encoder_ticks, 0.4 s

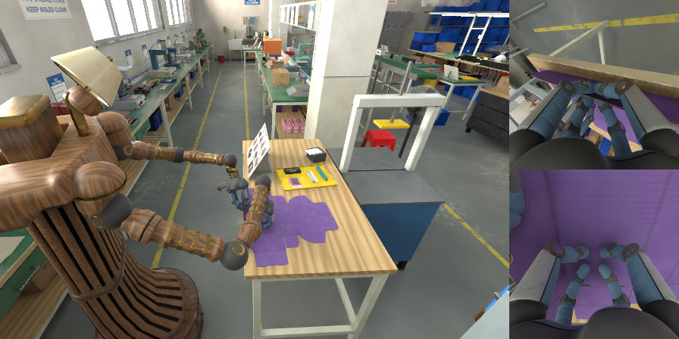R joints 32 64 -82 92 64 -97 117, 709 -92 23, 0 2 -100, 49 -87 -2, 34, tips 0 -27 179, 27 1 179, 0 26 179, -26 0 178. L joints 49 58 -86 109 78 -71 -17, 645 26 64, 6 -58 -81, -31 76 -57, 3, tips 0 12 177, 11 1 177, -1 -11 177, -11 -1 178. Torso joints 282. Base. Camera 299 -991 1019, 32 78 -54, 93 -38 0
2410,2772,1120,3094,2776,940,3379,34,0,-27,179,27,1,179,0,26,179,-26,0,178,2609,2706,1067,3284,2931,1236,1853,3,0,12,177,11,1,177,-1,-11,177,-11,-1,178,282,0,0,2048

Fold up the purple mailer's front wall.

2531,2740,1195,3146,2838,1020,3281,46,0,-33,179,33,0,179,0,32,178,-32,0,179,2603,2715,1073,3283,2940,1226,1861,0,0,-9,163,-18,-3,155,0,19,154,21,0,154,282,0,0,2048
